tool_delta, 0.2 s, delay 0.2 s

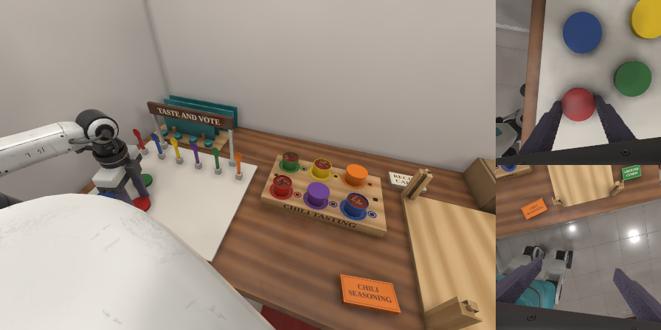R 340 140 -84, 0 100 0, 74 0 -68, 128. L -315 504 386, 0 100 0, 5 0 100, 59. Base. Head 43 42. Camera 526, 0 67 74, 100 0 0

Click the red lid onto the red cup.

L496500470500500500490 B500500500
